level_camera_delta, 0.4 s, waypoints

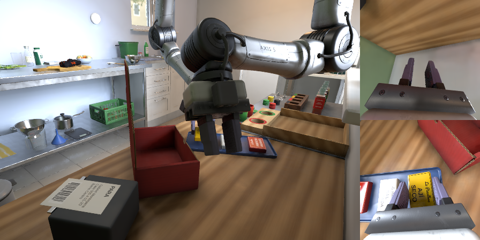R 87 293 677, -5 64 -76, -100 0 7, 54. L 72 158 300, 15 85 -51, 96 0 27, 28. Camera 346, 1 36 93, 100 -3 0

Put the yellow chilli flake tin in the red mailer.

R477438440500485500495 L500500500
